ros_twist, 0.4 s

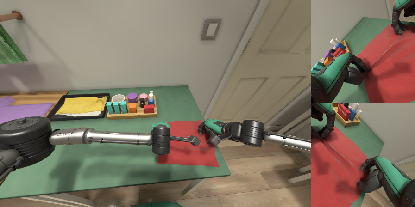R 402 -272 795, 1 1 -100, 98 18 1, 35, tips 15 22 124, 24 73 126, 6 71 125, -10 40 66, -21 39 59. L 405 -73 795, 1 0 -100, -99 17 -1, 3, tips 16 -41 122, 23 -58 125, 6 -60 124, -10 -42 57, -21 -41 52. Base. Head -5 36. Camera 149 -7 1281, 71 -7 -70, -9 -100 1

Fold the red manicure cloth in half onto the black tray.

right_twist: {linear: {x: 0.000, y: 0.000, z: 0.000}, angular: {x: 0.00, y: 0.00, z: 0.00}}
right_gripper: {position: 0.036}
right_thumb: {thumb_x: 0.002, thumb_y: 0.005, thumb_z: -0.002}
right_index: {index_x: -0.001, index_y: -0.006, index_z: -0.001}
right_middle: {middle_x: 0.000, middle_y: 0.000, middle_z: 0.000}
right_ring: {ring_x: 0.000, ring_y: 0.000, ring_z: 0.000}
right_little: {little_x: 0.000, little_y: 0.000, little_z: 0.000}
left_twist: {linear: {x: 0.000, y: 0.000, z: 0.000}, angular: {x: 0.00, y: 0.00, z: 0.00}}
left_gripper: {position: 0.008}
left_thumb: {thumb_x: -0.001, thumb_y: 0.005, thumb_z: 0.001}
left_index: {index_x: 0.000, index_y: 0.000, index_z: 0.000}
left_middle: {middle_x: 0.000, middle_y: -0.004, middle_z: 0.001}
left_ring: {ring_x: 0.000, ring_y: 0.005, ring_z: 0.012}
left_little: {little_x: -0.001, little_y: 0.003, little_z: 0.012}
cmd_vel: {linear: {x: 0.000, y: 0.000}, angular: {z: 0.000}}
head: {pan: 0.00, tilt: 0.00}
